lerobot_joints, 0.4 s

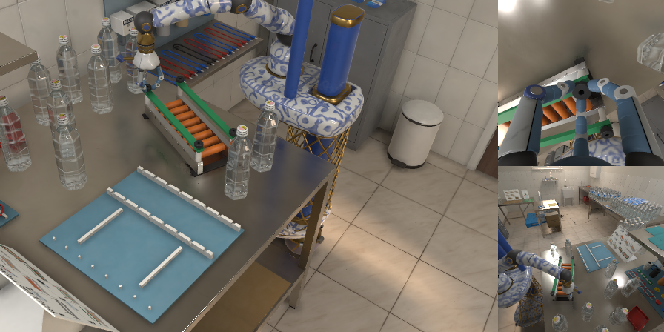R joints -76 51 -28 62 22 72 127, 335 527 136, 0 1 -100, 24 -97 -1, 23, tips 0 -19 145, 17 10 146, -17 10 146. Torso joints 583. Base. Camera -821 1690 1200, 38 -65 -66, -82 -57 9
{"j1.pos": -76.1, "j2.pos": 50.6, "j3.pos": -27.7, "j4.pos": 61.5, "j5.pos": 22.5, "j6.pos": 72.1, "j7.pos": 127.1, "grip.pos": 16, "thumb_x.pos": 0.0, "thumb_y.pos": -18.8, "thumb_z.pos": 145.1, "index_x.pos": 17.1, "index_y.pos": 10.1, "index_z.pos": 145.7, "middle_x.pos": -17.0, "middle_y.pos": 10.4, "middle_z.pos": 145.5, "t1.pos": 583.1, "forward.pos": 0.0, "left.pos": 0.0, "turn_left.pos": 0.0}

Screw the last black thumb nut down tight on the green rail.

{"j1.pos": -76.5, "j2.pos": 50.6, "j3.pos": -28.5, "j4.pos": 61.7, "j5.pos": 22.9, "j6.pos": 72.1, "j7.pos": 130.6, "grip.pos": 17, "thumb_x.pos": 0.0, "thumb_y.pos": -19.8, "thumb_z.pos": 145.1, "index_x.pos": 18.3, "index_y.pos": 10.2, "index_z.pos": 145.8, "middle_x.pos": -18.1, "middle_y.pos": 10.6, "middle_z.pos": 145.5, "t1.pos": 583.2, "forward.pos": 0.0, "left.pos": 0.0, "turn_left.pos": 0.0}
